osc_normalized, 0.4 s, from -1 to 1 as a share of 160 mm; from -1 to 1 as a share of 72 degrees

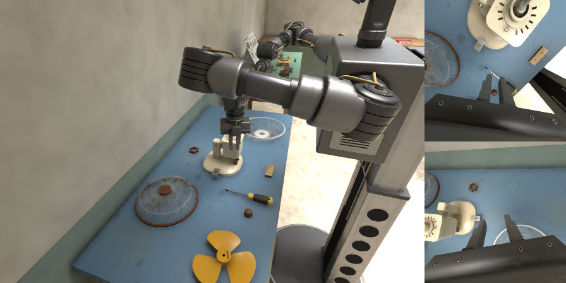R 494 -298 233, 52 17 -84, 31 -95 0, 40. L 415 58 200, 1 0 -100, -92 -40 -1, 16. Base. Camera 206 800 728, 32 -78 -55, -93 -36 -3

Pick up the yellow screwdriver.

[0.000, 0.000, 0.000, 0.000, 0.000, 0.000, 0.28, -0.027, 0.062, -0.012, 0.000, 0.003, 0.427, 0.13, 0.000, 0.000, 0.000]
